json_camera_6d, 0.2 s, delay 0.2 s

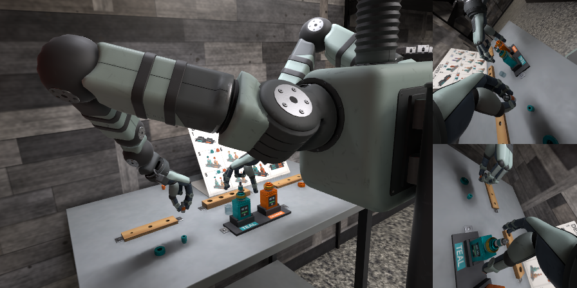R 74 131 831, 4 96 27, -92 -8 40, 78, tips 13 -6 104, 20 85 105, 6 84 105, -9 34 55. L -93 169 748, 8 97 23, -70 22 -68, 7, tips 13 -29 104, 20 -49 105, 5 -49 105, -9 -36 47. Base. Camera 451, -7 -97 -24
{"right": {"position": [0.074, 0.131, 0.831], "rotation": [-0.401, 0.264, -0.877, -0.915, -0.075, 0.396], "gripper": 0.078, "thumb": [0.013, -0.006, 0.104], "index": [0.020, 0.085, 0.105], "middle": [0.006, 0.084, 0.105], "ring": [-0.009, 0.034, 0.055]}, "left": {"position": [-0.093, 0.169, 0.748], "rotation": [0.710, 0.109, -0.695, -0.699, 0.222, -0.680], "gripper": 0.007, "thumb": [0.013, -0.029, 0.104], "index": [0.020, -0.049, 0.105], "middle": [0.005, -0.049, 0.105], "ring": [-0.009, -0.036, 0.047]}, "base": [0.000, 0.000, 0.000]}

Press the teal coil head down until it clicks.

{"right": {"position": [0.076, 0.142, 0.834], "rotation": [-0.402, 0.254, -0.880, -0.915, -0.124, 0.383], "gripper": 0.078, "thumb": [0.013, -0.005, 0.104], "index": [0.020, 0.085, 0.105], "middle": [0.005, 0.084, 0.105], "ring": [-0.009, 0.034, 0.055]}, "left": {"position": [-0.093, 0.169, 0.748], "rotation": [0.710, 0.109, -0.695, -0.699, 0.222, -0.680], "gripper": 0.000, "thumb": [0.014, -0.038, 0.101], "index": [0.019, -0.045, 0.103], "middle": [0.006, -0.045, 0.103], "ring": [-0.009, -0.036, 0.047]}, "base": [0.000, 0.000, 0.000]}
